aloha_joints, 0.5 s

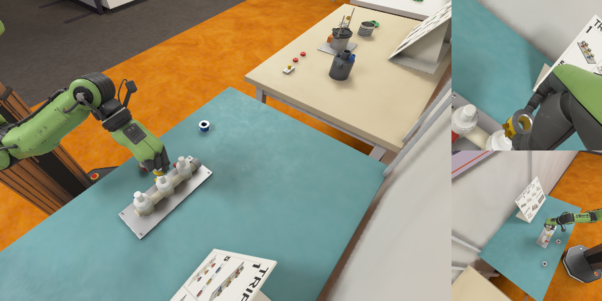R joints 19 25 101 -93 41, 545 -361 151, 0 0 -100, 72 -69 0, 18, tips 15 24 124, 15 68 125, 7 45 62, -11 42 56. Torso joints 814. Base. Camera 695 -739 641, 4 63 -77, 99 -12 -4
[0.339, 0.431, 1.770, -1.624, 0.718, 0.19, 0.015, 0.024, 0.124, 0.015, 0.068, 0.125, 0.007, 0.045, 0.062, -0.011, 0.042, 0.056, 0.814, 0.000, 0.000, 0.000]

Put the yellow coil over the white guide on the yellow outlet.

[0.321, 0.433, 1.774, -1.604, 0.729, 0.03, 0.016, 0.037, 0.121, 0.017, 0.055, 0.122, 0.007, 0.045, 0.062, -0.011, 0.042, 0.056, 0.814, 0.000, 0.000, 0.000]
